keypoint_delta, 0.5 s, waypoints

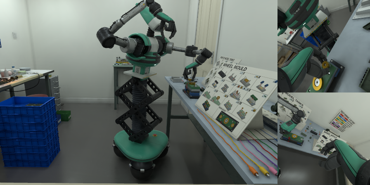R 167 -39 1137, 1 100 0, 97 -1 -25, 24, tips 15 27 125, 23 66 126, 6 67 125, -10 40 66, -21 39 59. L 394 257 1378, 0 100 -1, 87 -1 -49, 22, tips 15 -26 124, 24 -63 125, 6 -63 125, -10 -43 56, -22 -42 51. Base. Camera 1164, 0 26 97, 100 -2 0

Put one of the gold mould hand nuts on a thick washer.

R500500500504500499496500501t500500500i500500500m500499500r500500500l500500500 L500500500514500528489500470t500504500i500497500m500497500r500500500l500500500 B500500500
